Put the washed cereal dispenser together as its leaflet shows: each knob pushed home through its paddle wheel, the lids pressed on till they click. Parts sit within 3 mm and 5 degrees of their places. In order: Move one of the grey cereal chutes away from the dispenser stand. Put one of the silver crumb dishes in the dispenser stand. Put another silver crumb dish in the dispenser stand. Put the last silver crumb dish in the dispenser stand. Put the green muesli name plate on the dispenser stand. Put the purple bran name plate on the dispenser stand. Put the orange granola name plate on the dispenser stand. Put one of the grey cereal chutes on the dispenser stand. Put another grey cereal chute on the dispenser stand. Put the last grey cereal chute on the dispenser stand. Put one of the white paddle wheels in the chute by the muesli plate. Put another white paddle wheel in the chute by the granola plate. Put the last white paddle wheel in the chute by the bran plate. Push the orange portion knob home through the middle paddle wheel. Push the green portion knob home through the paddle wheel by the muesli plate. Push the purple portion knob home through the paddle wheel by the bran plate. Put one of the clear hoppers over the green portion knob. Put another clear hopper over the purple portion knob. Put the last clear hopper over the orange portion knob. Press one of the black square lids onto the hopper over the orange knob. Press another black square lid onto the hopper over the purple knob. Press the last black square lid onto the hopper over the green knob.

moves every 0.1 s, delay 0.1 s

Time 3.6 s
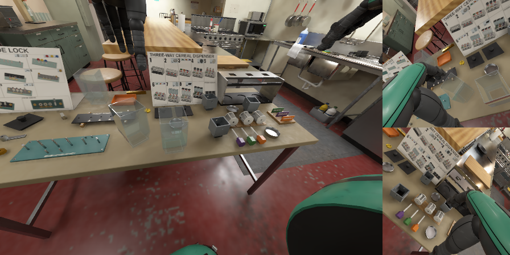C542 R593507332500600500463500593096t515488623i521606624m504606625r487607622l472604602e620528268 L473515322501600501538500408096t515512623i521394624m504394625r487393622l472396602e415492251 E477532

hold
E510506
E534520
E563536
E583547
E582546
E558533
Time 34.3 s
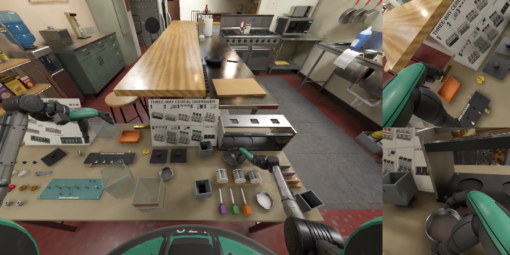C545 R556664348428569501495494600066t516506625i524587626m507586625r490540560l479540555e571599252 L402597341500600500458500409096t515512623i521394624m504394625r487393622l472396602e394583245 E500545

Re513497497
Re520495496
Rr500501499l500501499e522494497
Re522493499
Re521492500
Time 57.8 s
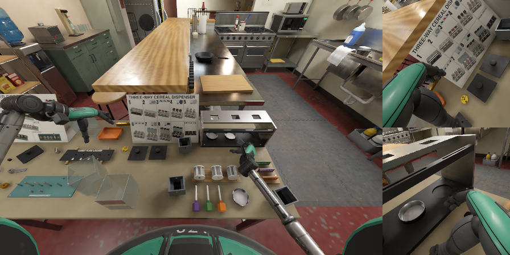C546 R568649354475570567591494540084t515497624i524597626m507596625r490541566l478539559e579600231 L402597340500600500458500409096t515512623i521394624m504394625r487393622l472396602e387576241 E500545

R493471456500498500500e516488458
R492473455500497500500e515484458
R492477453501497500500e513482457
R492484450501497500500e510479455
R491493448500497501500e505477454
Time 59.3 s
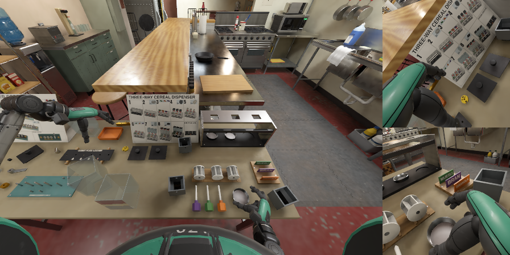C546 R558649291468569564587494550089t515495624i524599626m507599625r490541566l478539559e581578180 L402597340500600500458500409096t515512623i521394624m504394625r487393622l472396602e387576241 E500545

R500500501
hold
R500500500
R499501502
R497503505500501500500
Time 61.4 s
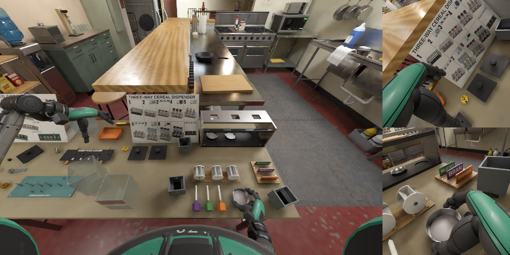C546 R557658293468570564587494549068t515506625i523589626m507588625r490541565l479539559e577583183 L402597340500600500458500409096t515512623i521394624m504394625r487393622l472396602e387576241 E500545

Rt501511500i500492500m500493499r500500497l501500497
Rr500500497
Rt500511500l500500498
Rr500500497l500500498
hold
Rr500501497l500501498
hold
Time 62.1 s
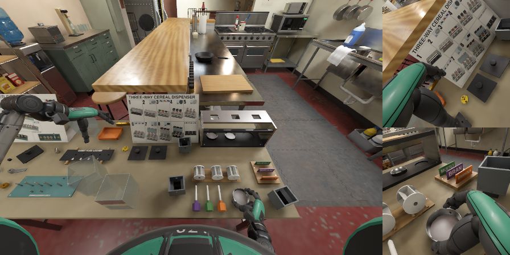C546 R557658293468570564587494549066t515507625i524588625m507587625r490540558l479540553e577583183 L402597340500600500458500409096t515512623i521394624m504394625r487393622l472396602e387576241 E500545

hold
Rr499501499l500501499
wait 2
R499488499r500501499l500501499
R499475499
R500463500500502500500e508487490
R501458502500503500500e508487491
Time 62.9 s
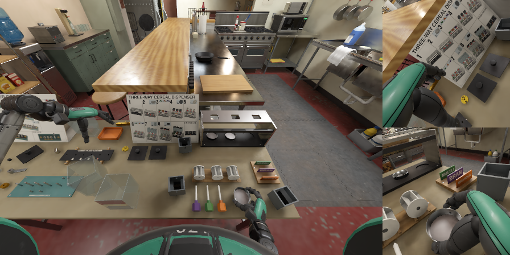C546 R557651293469570564587494549066t515506625i524588625m507586625r490542556l478542551e578581181 L402597340500600500458500409096t515512623i521394624m504394625r487393622l472396602e387576241 E500545

R504455508500505499500e505492495
R509457517501507499500e502500501
R517469530501509500500e501514514
R524482541500509500500t502512500m499495500r500501500e502524527
R527492547500508500500e502529535
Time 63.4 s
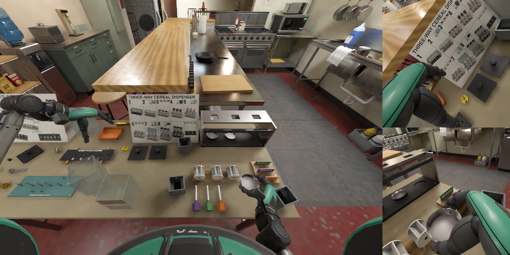C546 R562632302477570568592493538066t515506625i524588625m507586625r490543556l478542551e581580182 L402597340500600500458500409096t515512623i521394624m504394625r487393622l472396602e387576241 E500545

R528497548500507500500e502528539
R528500547500507500500e501526541
R528500547500507500500e501522543
R528502546500507500500e499519544
R528505546500508499500e497517545
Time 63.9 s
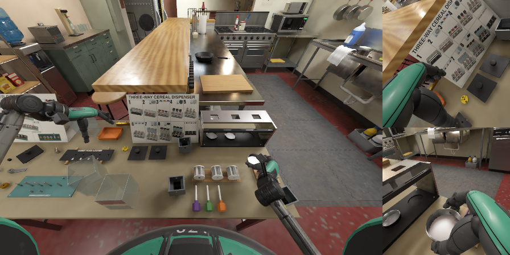C546 R576632326485570570596494527066t516506625i524588625m506586625r490543556l478542551e581593201 L402597340500600500458500409096t515512623i521394624m504394625r487393622l472396602e387576241 E500545

R527511545500508499500t500512499e495515546
R526516544500508500500
R525522542500507500500
R522526540500507500500
R518526536500506500500
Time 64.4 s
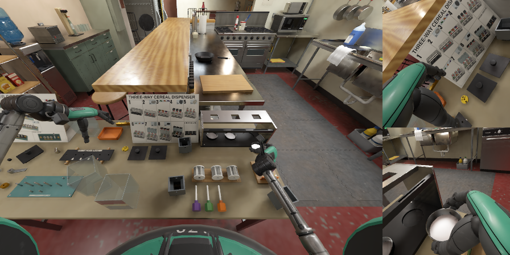C546 R590640349494570571599494514066t516507624i524588625m506586625r490543556l478542551e579600225 L402597340500600500458500409096t515512623i521394624m504394625r487393622l472396602e387576241 E500545

R513523533500505500500e492500540
R507519529
R502514524
R499508514
hold
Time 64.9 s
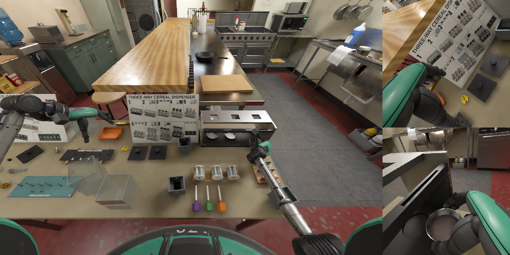C546 R595649364498570572599494508066t516507624i524588625m506586625r490543556l478542551e574600244 L402597340500600500458500409096t515512623i521394624m504394625r487393622l472396602e387576241 E500545

hold
hold
hold
hold
R499505507t499512500m501495500
R499509513
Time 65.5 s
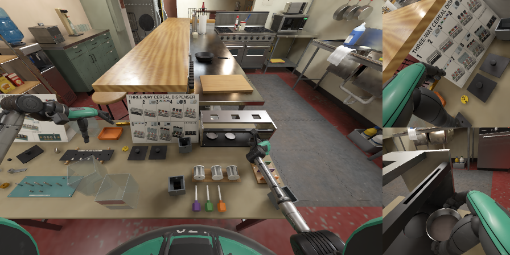C546 R595650365498570572599494509066t516507624i524588625m506586625r490543556l478542551e574600245 L402597340500600500458500409096t515512623i521394624m504394625r487393622l472396602e387576241 E500545

R498510517
R499509517
R499506520
R500502523
R500500525t502512500
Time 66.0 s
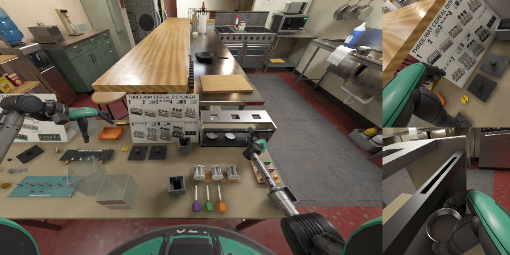C546 R594654373498570572599494509066t514507624i524588625m507587626r490543556l478542551e570598255 L402597340500600500458500409096t515512623i521394624m504394625r487393622l472396602e387576241 E500545

R500500525
R500501522
R500501517
R501501508
R500500502
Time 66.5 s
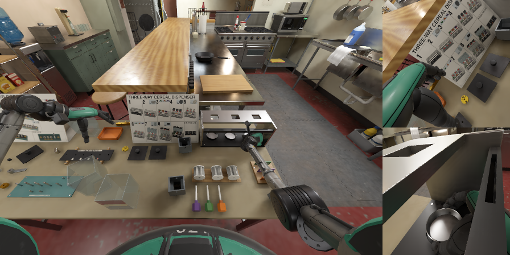C546 R594655385498570572599494509066t515507624i524588625m507586626r490543556l478542551e567591270 L402597340500600500458500409096t515512623i521394624m504394625r487393622l472396602e387576241 E500545

hold
hold
Rt501509500i499495500m499496499
Rt500503500i500498500m500499500
R500500500t500499500i500501500m500501500
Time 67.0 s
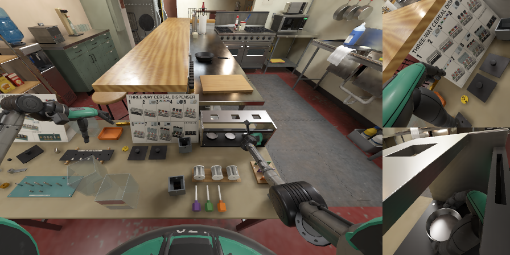C546 R594655385498570572599494509066t516506624i524588625m507586625r490543556l478542551e567590271 L402597340500600500458500409096t515512623i521394624m504394625r487393622l472396602e387576241 E500545

Rt500499500i500501500
Rt500498500i500502500m500502500
Rt500498500i500503500m500503500
Rt500494500i500506500m500508500r500499501l500499501
Rt499493500i500504500m500508500r500500503l501498504
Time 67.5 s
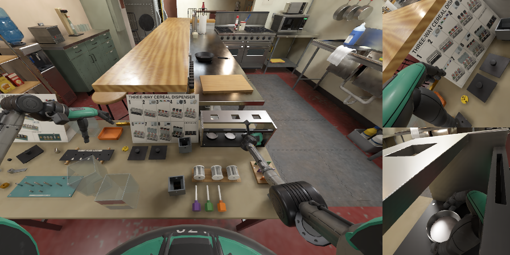C546 R594655385498570572599494509072t516503624i524592625m507590626r490543556l478542551e567590271 L402597340500600500458500409096t515512623i521394624m504394625r487393622l472396602e387576241 E500545

Rt499493500m499507500r500499504l500499503
Rr500499503l501498505
Rm499503499r500497504l500500503
Rt499503500i500499500m499500499r500498506l501499504
Rt500509501i500496500m500497499r500500503l501500501
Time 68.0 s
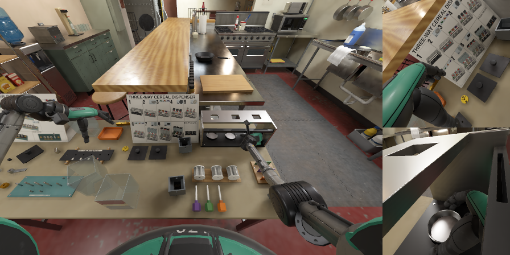C546 R594655385498570572599494509084t516496625i524595625m507595626r490540562l478540557e567590271 L402597340500600500458500409096t515512623i521394624m504394625r487393622l472396602e387576241 E500545

Rt500513502i499494501m500495500r500501498l501500498
Rt499510501i500497501r500500497
R501499498t499503500i500501500m499500500r500500497
R501495490t499498499i500500499m500501500r500500497l500500498
R501490478t499493499i500502499m500503500r500501499
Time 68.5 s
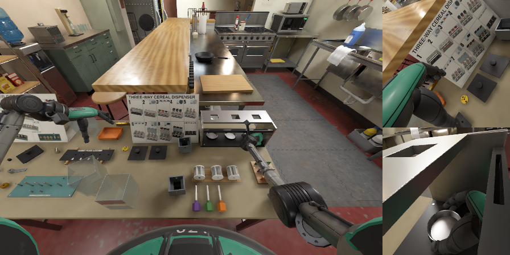C546 R594655385498570572599494509070t516506626i524591626m506590625r490540561l479540555e567591271 L402597340500600500458500409096t515512623i521394624m504394625r487393622l472396602e387576241 E500545

R497489463t499495499i500501500m500502500r500501501l500500501e512522452
R493491453t500496499i500504500m500505500r500500503l500499503e512520445
R490494448t500498500i500504500e509517443
R491494450500499500500t500501500i500498500m500497500r500499504l500499504e508512446
R493493459498495498500t500508500i500490500m500489500e513505454
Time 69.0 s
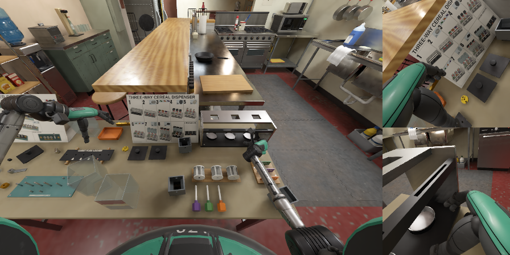C546 R592650364498570571599494509081t515499625i524595626m506595626r490540563l478539557e571600248 L402597340500600500458500409096t515512623i521394624m504394625r487393622l472396602e387576241 E500545

R496491469496489496500t500511500i500489500m500488500
R500491481494485494500t500510500i500489500m500488500
R503492489493483493500t500510500i500489500m500488500
R504491494493482493500t500509500i500488500m500488500
R504491494493482493500t500509500i500488500m500487500
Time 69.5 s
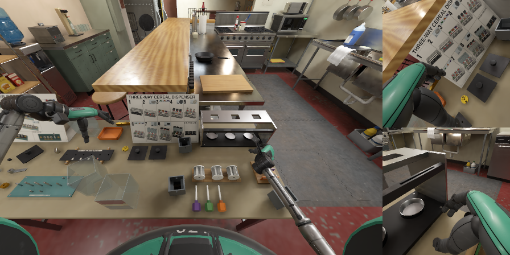C546 R591646352490577563594487530047t515514625i524577626m506575626r490540566l478539560e582599231 L402596340500600500458500409096t515512623i521394624m504394625r487393622l472396602e387576241 E500545

R504492493493482492500t500510500i500494500m500494500
R504493493492483492500t500511500i500494500m500495500
R504494492492483493500t500501499i500497499m500497499e535475499
R504493493492483493500t500505499i500493499m500495499r500501499l501501498
R505494492492482493500t500501500i500499500m500499500r500500501l501501500
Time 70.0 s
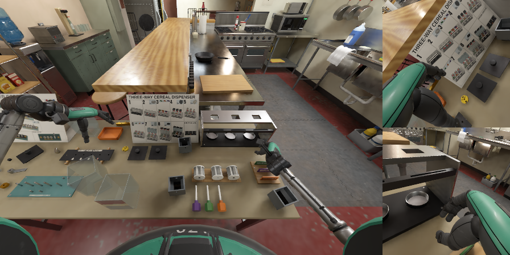C546 R593643347484586548578481560025t515525624i524565625m506564625r490540566l478539560e598590228 L402597340500600500458500409096t515512623i521394624m504394625r487393622l472396602e387577241 E500545

R505496492492483493500t500505500i500499500m500499500r499500500
R505496491492483493500t500501500i500501500m500502500r500500501l500500501
R504495491492483493500t500502500i500501500m500501500
R504495491492483492500
R504495492492483492500
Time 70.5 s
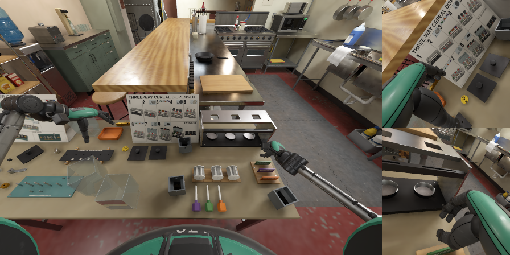C546 R595641342484594531554482582020t515529624i524564625m506564625r490540566l479539560e613575229 L402597340500600500458500409096t515512623i521394624m504394625r487393622l472396602e387577241 E500545

R504495492492483493500
R505495492492483493500
R504495492492483493500
R504495492492483493500
R504495492492483493500
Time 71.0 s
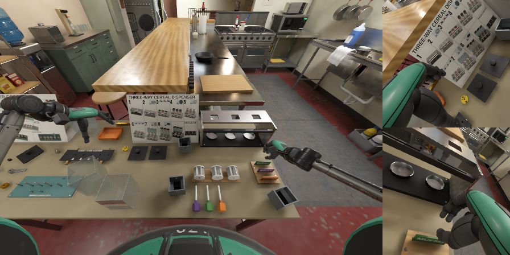C546 R597639338490599513524490596020t515530624i524564625m506564625r490540566l479539560e622560234 L402597340500600500458500409096t515512623i521394624m504394625r487393622l472396602e387577241 E500545

R504497492492483493500
R503506493493486494500
R501514495495490496500
R500513497497494498500
hold
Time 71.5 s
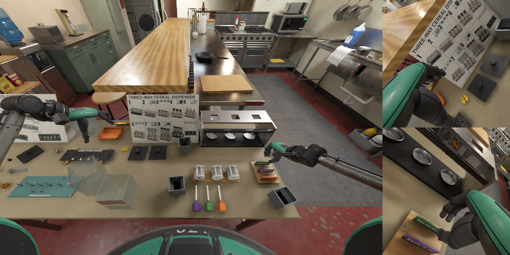C546 R599642334498600500500500600020t515530624i524564625m506564625r490540566l479539560e624554238 L402597340500600500458500409096t515512623i521394624m504394625r487393622l472396602e387576241 E500545

hold
hold
R495505501500501500500
R490510503499502499500
R491514502
R497515501
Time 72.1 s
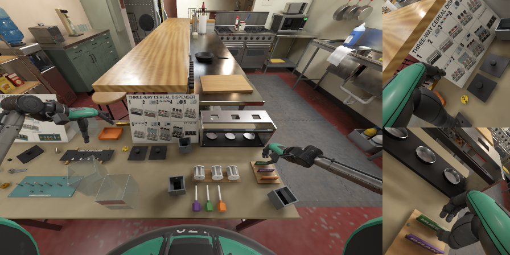C546 R597644334499600499500501600020t515530624i524564625m506564625r490540566l479539560e622557239 L402597340500600500458500409096t515512623i521394624m504394625r487393622l472396602e387577241 E500545

R500517500
R500516500
R500510500
R500504499
hold
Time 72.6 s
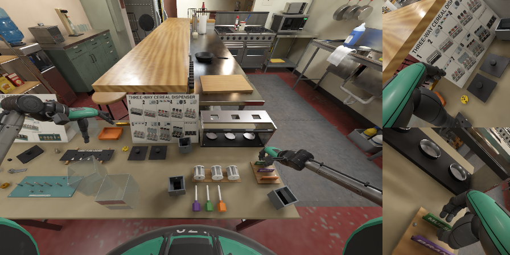C546 R596652335499600499501501600020t515530624i524564625m506564625r490540566l479539560e620563239 L402597340500600500458500409096t515512623i521394624m504394625r487393622l472396602e387576241 E500545

Rt500502500i500498500m500497500
Rt500505500i500496500m500495500
Ri500496500m500495500
Rt500504500i500496500m500495500
Rt500504500i500496500m500495500
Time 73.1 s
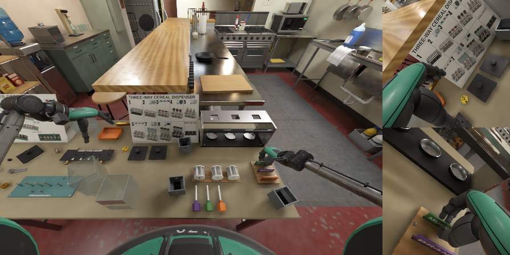C546 R596652334499600499501501600012t515534624i524561625m506560625r490540566l479539560e620563239 L402597340500600500458500409096t515512623i521394624m504394625r487393622l472396602e387577241 E500545

Rt500504500i500495500m500495500
Rt500504500i500495500m500495500
Rt500504500i500495500m500495500
Rt499500500i500495500m500500499
Rt500505498i499499499m500498498r500500499
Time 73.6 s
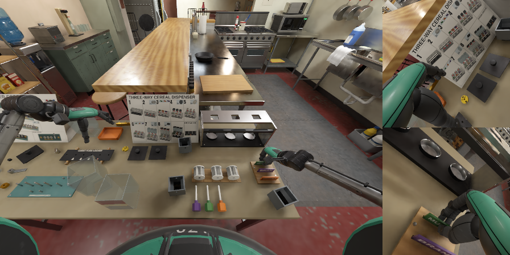C546 R596652334499600499501501600002t515537625i524554626m506554626r490540566l479539560e620563239 L402597340500600500458500409096t515512623i521394624m504394625r487393622l472396602e387577241 E500545

Rt501510496i499498498m499496497r500500497l500500498
Rt501514495i499497498m499494498
Rt501512496r500500497l501500497
Ri499495498r500500497
Rt501510497m500494497l501501498
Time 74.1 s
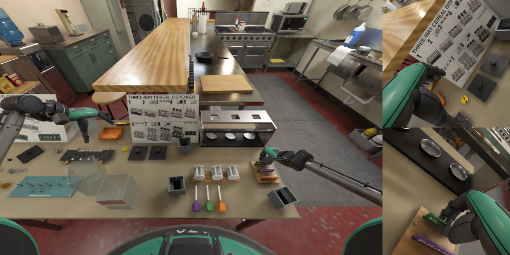C546 R596652334499600499501501600000t515539624i524554625m506554626r491540563l479539557e620563239 L402597340500600500458500409096t515512623i521394624m504394625r487393622l472396602e387576241 E500545

Rr499500497l500500498
hold
R500498500t501511496r500500497l500500498
R500488500
R500477500r500501498l500501498
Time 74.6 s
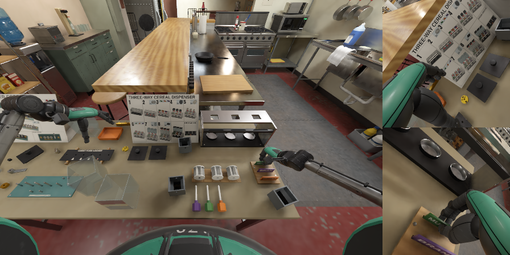C546 R596652334500600499501501600000t515539624i524554625m506553625r490540559l479540554e620563239 L402597340500600500458500409096t515512623i521394624m504394625r487393622l472396602e387576241 E500545

R500471500
R496470502501500500500
R484470507503500499500r500501499l500501499
R470472511506500499500
R460474515508500498500
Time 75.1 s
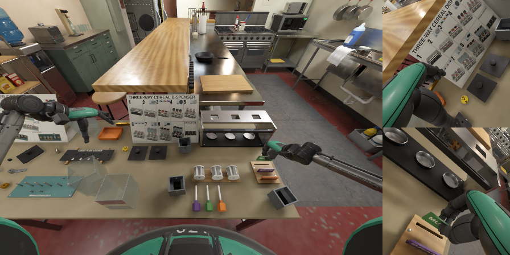C546 R594639336500600501501499600000t515539624i524554625m506553625r490541557l478541552e623556239 L402597340500600500458500409096t515512623i521394624m504394625r487393622l472396602e387576241 E500545

R456476516508501497500r499501499
R454476517509501497500e486526512
R454477517509500497500
R455478517509500497500
R455478517509500497500
